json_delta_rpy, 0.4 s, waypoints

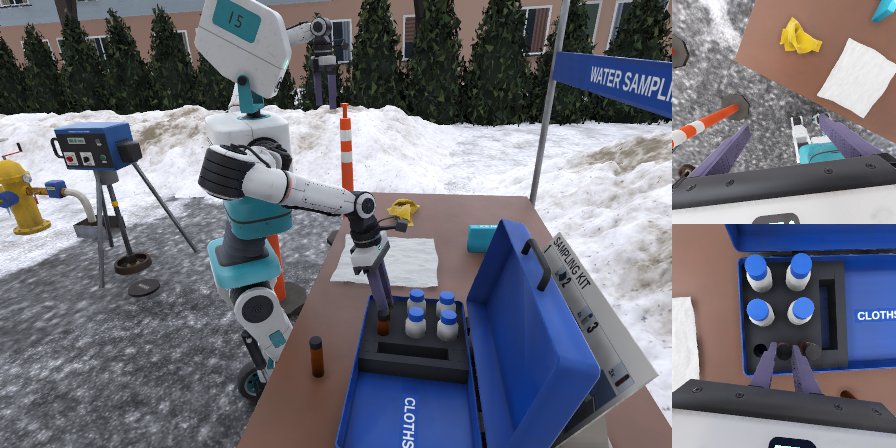R 225 -524 90, 17 -17 -97, -72 -70 0, 27. L 386 213 465, 0 0 -100, 0 -100 0, 128. Base. Camera -165 -1213 667, 34 85 -42, 92 -39 -5

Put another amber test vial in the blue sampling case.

{"right": {"rotation": {"roll": 0.1, "pitch": 0.0, "yaw": 0.1}, "grip": 0.33}, "left": {"position": {"x": -0.1, "y": 0.3, "z": 0.1}}}
